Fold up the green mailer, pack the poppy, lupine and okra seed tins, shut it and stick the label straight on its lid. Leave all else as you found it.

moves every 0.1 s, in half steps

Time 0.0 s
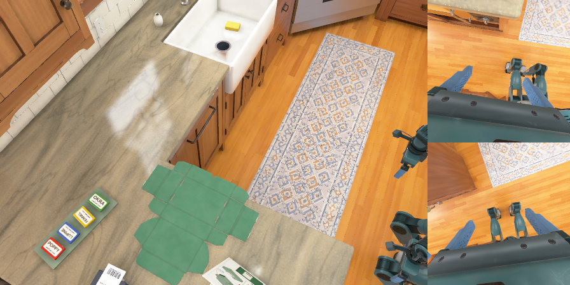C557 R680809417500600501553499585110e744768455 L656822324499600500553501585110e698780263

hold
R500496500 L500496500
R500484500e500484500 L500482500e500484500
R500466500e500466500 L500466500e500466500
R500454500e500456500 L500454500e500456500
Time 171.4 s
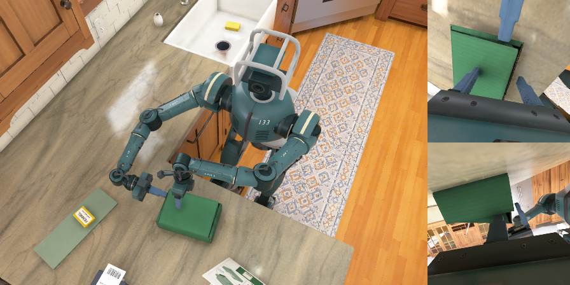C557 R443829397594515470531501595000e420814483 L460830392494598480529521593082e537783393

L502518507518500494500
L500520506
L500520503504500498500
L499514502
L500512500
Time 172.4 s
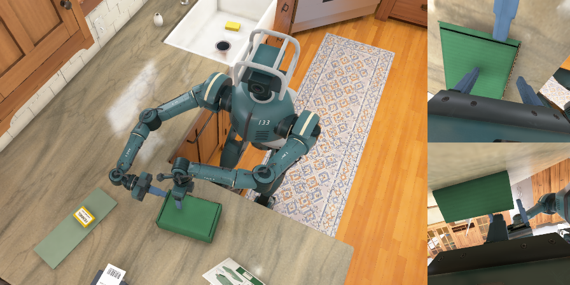C557 R443827396594517470531500595000e420813483 L460831393496599487530514595082e537786393

R480456501500506503530 L515452498502502501460e521472491
R469456499500512500500 L533458492503504505460e541476472
R463458497500518500500 L552466486508504509460e561486455
R458462493500524500500 L570478484511506512460
R453464491500528500500e488476535 L584486483511508515460
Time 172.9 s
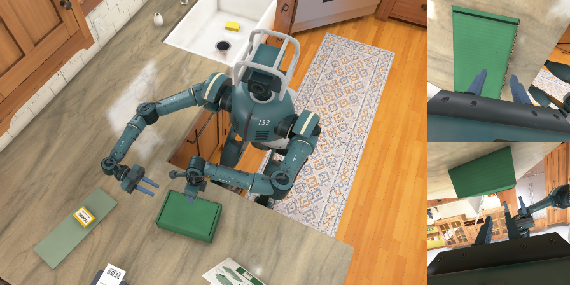C557 R433816396588517455546500589030e417808488 L474822390487599493533511594046e550781384

R450468491500530500500e488478535 L592492482512508513500
R448468492500532500500 L594494481514510515500
R451470492500530500500 L595496479514510515500
R456472493500526500500 L595496482514510515500
R466478494500520500500 L594494481512510513500
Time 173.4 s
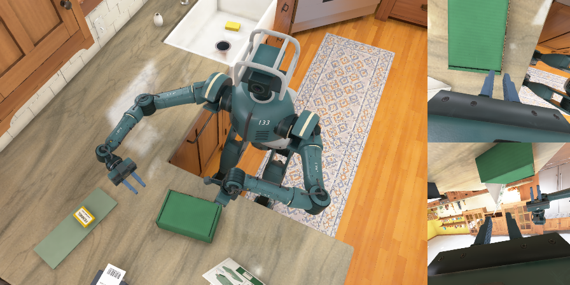C557 R420807393573517433568500574030e415804497 L500820386472596506540506591020e583788373

R474486496500516500500 L594494481512508513500e618524499
R486492498 L595494479514508515500e621522510
L595494479514510515500e618522520
L595494479514510515500
L592492482512510516500
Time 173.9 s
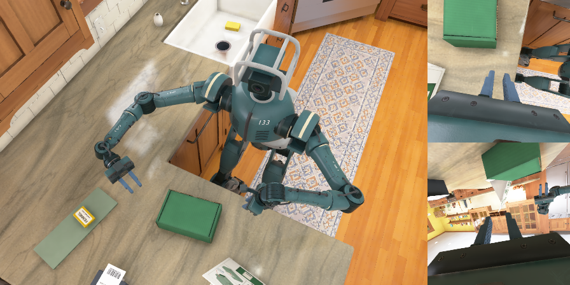C557 R418806393569517430571500570030e414803498 L526818380459589520547502588020e615795376

L590492482511510515500
L580494485511508512500
L564496487509506508500
L546496490508504507500
L524498494
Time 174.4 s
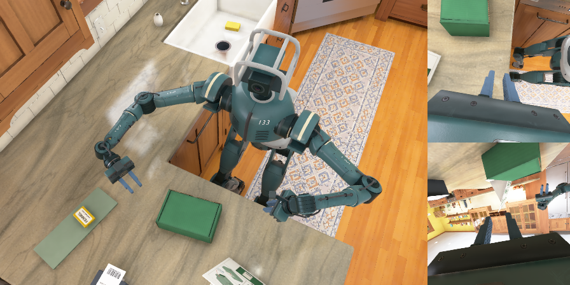C557 R418806393569517430571500570030e414803498 L544817377452583529552500585020e634798387

hold
hold
hold
B500500501
B501502511
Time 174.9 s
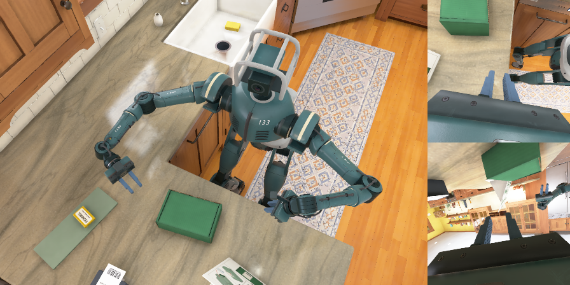C557 R418806392569517430571500570030e414803498 L544817377452583529552500586020e635798387

B504506527
B506509544
B507511555
B507512558
B506511554
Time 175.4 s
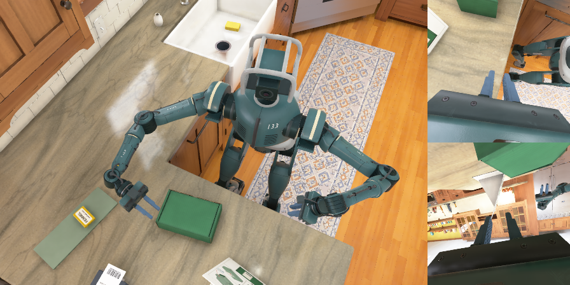C557 R442806365581517444557500582030e418803471 L569817373448583520535500594020e654798398

B505509542
B503505524
hold
hold
hold
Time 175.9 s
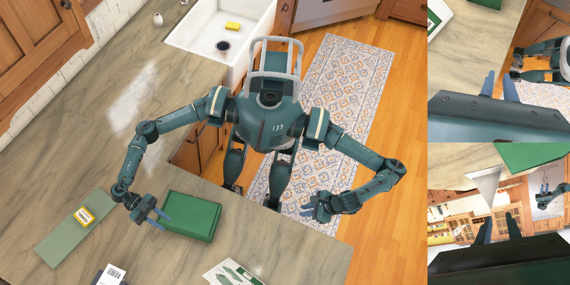C557 R450806357584517449552500586030e421803458 L576817373447583516529500596020e662798405

hold
hold
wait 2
R500498497
R499492492501504496500
R496484483501510490500
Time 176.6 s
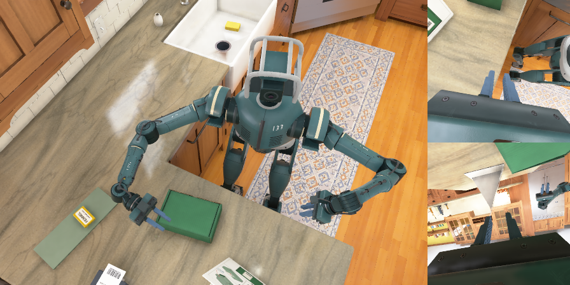C557 R450805356584516448553499585030e421803458 L577817373447583517529500596020e662798405

R494476473499516486500
R492468467499522480500e497494503
R487464460501526474500
R478458455503530469500
R471458451506534463500e500498500
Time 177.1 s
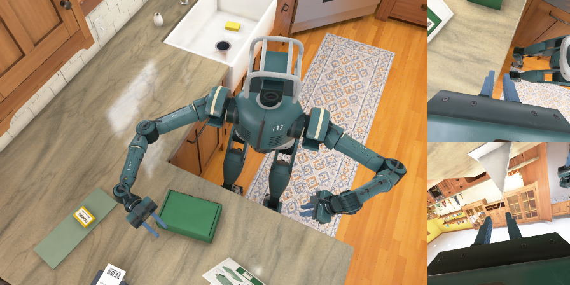C557 R447796346573500431568485572030e421803458 L577817373447583517529500596020e662798405

R463458452509538460500e497492503
R453462451510540455500e499494504
R446470453512542450500e499496502
R437478456515544447500e499494502
R432494465519544445500
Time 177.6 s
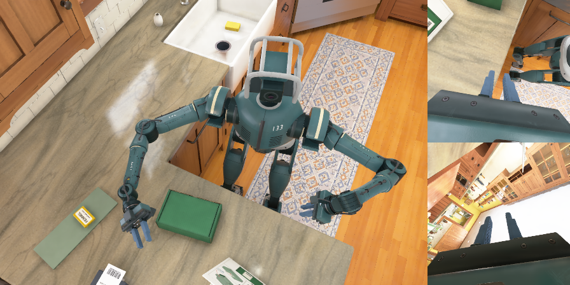C557 R434787333538484409574445540030e421801458 L577817373447583517529500596020e662798405

R430508471522544445500
R431522479523542443500
R435538489524542444500
R443552498528542447500
R451560508528540450500e500496500
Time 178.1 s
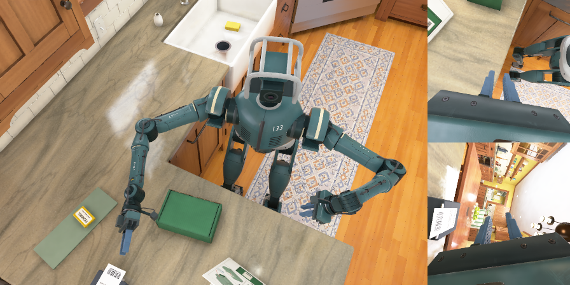C557 R416794328493500400541409497030e421799458 L577817373447583517529500596020e662798405

R458566514528536453500e500500500
R469570521528534458500
R478564526526532464500
R486560528525526469500
R492554527522522472500
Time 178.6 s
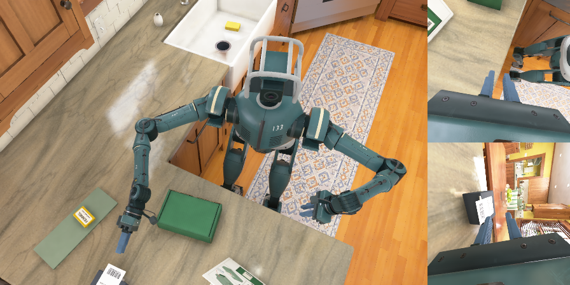C557 R408812334470532410499406467030e421799458 L577817373447583517529500596020e662798405

R496544526518520479500
R499532520515514486500
R499522513509508489500
R499512507505504494500
hold
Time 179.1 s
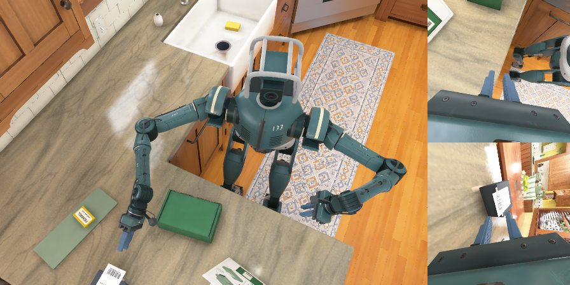C557 R407820338465547419481411457030e421799458 L577817373447583517529500596020e662798405

hold
R495508488490502505500
R491520477481502510500
R489528470474500512500
R488526465471500512500
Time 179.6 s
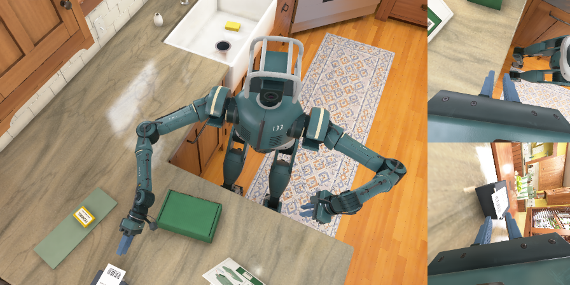C557 R406824334462534414486406469030e422804457 L577817373447583517529500596020e662798405

R488526465474500512500
R486522464481500510500
R486518464489500506500
R486512464495500503500
R487508470
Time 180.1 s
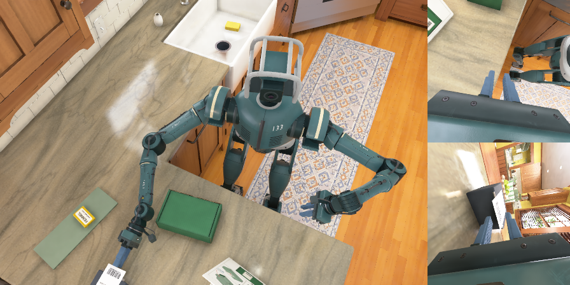C557 R402830324460518410493402484030e428814449 L577817373447583516529500596020e662798405

R489504480499500502500
R495500490
R500500497
hold
R499500502500500500470
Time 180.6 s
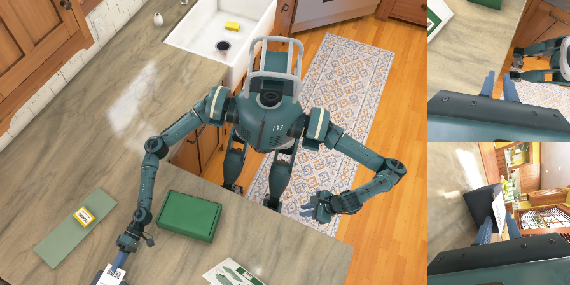C557 R401830321460517410493401484030e430815445 L577817373447583516529500596020e662798405

hold
hold
hold
hold
hold
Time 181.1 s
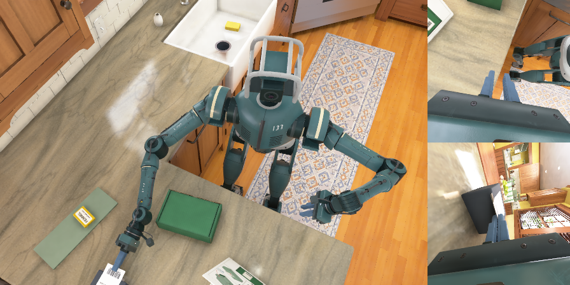C557 R400829321460517410493401485000e430814446 L577817373447583516529500596020e662798405

R500508500
hold
hold
hold
R500490500
R502472501
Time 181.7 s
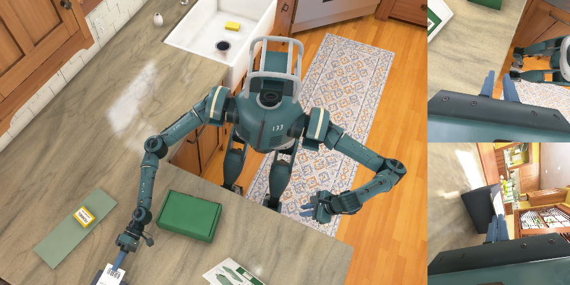C557 R400828321460517410493401485000e430814446 L577817373447583517529500596020e662798405

R505448507500498500500e484458510
R509438514500496500500e480454517
R521438521501494498500
R539444528501492498500
R558458534500490500500
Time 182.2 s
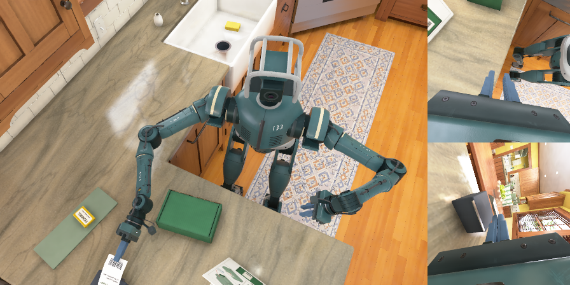C557 R407812327465517408493402484000e424804452 L577817373447583517529500596020e662798405

R572474536500490500500
R585488539500490500500
R592496540500492500500
R594500542500492500500
R595500540500490500500
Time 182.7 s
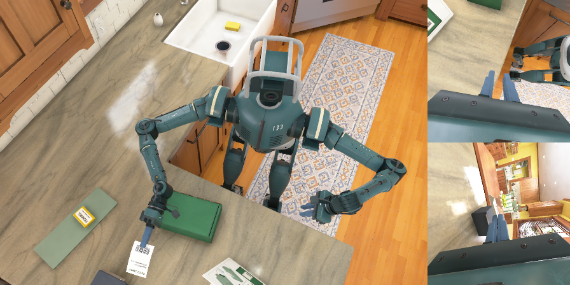C557 R431810339473518405495402483000e420804461 L577817373447583517529500596020e662798405

R594500542500490500500
R595500540500490500500e498496506
R589500538500492500500
R580498536500492500500
R566500528500492500500
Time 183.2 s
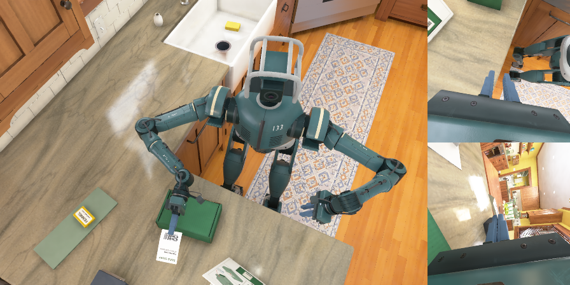C557 R455810350481518403497402483000e419804463 L577817373447583517529500596020e662798405

R547500519
R526500510498498499500
hold
hold
hold
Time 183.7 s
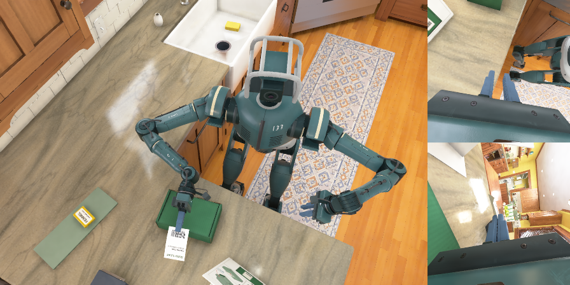C557 R460810352482517403496401483000e420805462 L577817373447583517529500596020e662798405

B499500496
B495499485
B490499470
B485499455
B482499444
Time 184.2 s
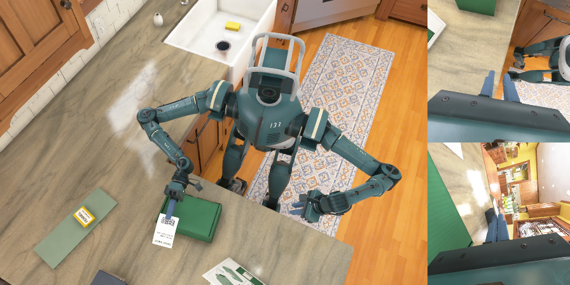C557 R447810367472517406495401484000e419805477 L566817375449583522539500592020e656798400

B480499436
B478499432
B478500432
B480500437
B483499444
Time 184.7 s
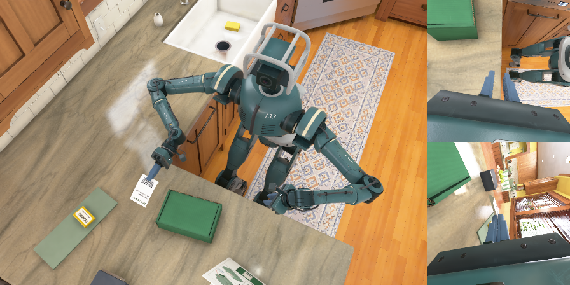C557 R425810407449517415491401485000e426805521 L542817386456583534561500579020e636798387

B486499455
B490499470
B495500485
hold
hold
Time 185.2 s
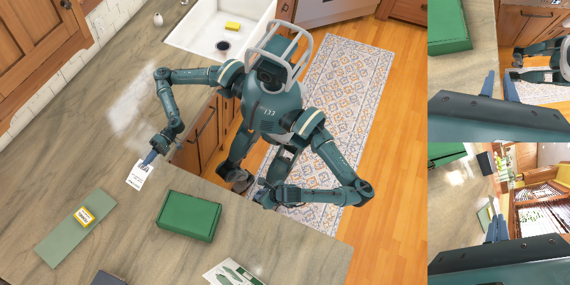C557 R421810421443517420490401486000e432805538 L536817390459583538567500574020e627798383

hold
hold
hold
R528500480500494500500 L468500485500492500500
R557502456500490500500 L434500472500486500500
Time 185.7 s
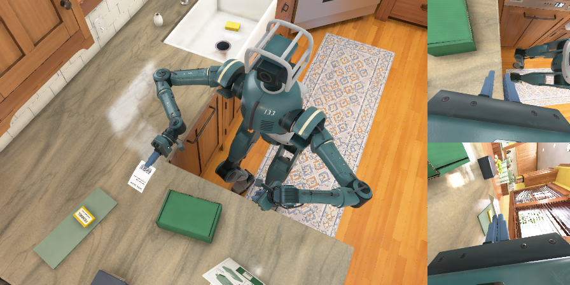C557 R425810418445517418490401486000e431805536 L531816388457583536564500577020e624798382

R573504444500486500500 L414502465500482500500
R579502439500484500500 L404502461500478500500
R586500437500484500500e506504426 L399502460500478500500
R588502436500484500500e509502426 L396502458499476502500
R588504436500482500500e515502425 L398502456499476502500
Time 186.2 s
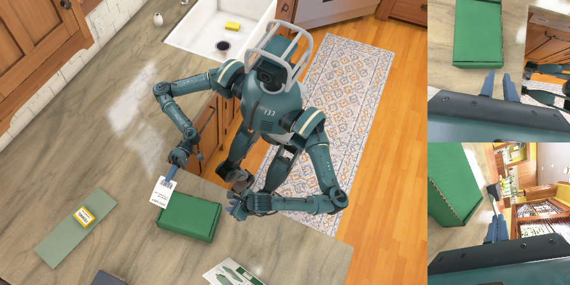C557 R448811401458517411492402484000e433807517 L504817377451583527547499588020e602798376

R584506437500482500500 L399500457499476502500
R570514444500484500500 L405500460499478502500
R555524452500486500500 L412502464499480502500e425484507
R532528467500488500500 L430500471499484502500
R516528479500490500500 L450498478499488502500
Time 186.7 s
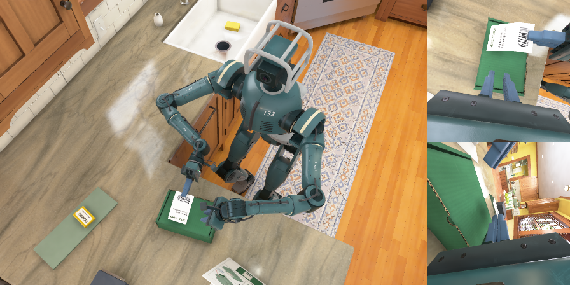C557 R463816388470517406495402484000e437811502 L482817367447583518531499595020e580795377

R506516490 L474498488499492502500
hold
L500500500
hold
R499504502
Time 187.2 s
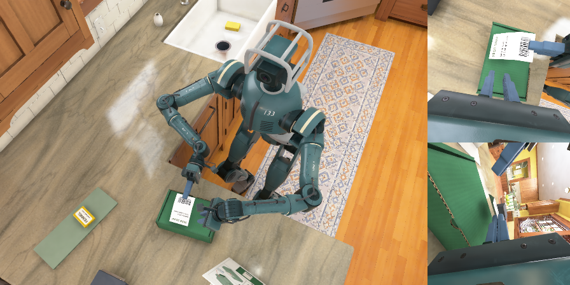C557 R464817387471517406495402484000e438812502 L479818366446583516529500596020e577795377

R499514502 L490502502
R499524504500502500500 L479504506
R499526504e503510503 L460508513
R500524503 L443512517
R500524506 L438516520
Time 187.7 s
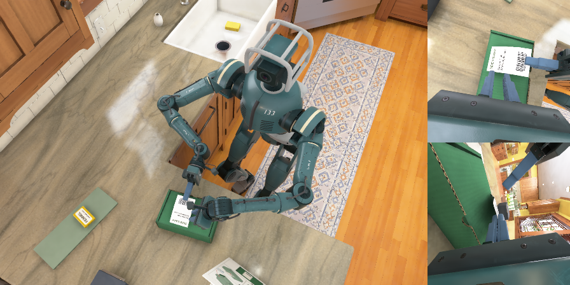C557 R463823388470517406495401484000e438815503 L469820369446583516529500596020e570794379

R501528508 L443522520
R503526508 L456528514500500500500
R503522508 L469534508
R503512505 L483534504
R500504503 L496532502
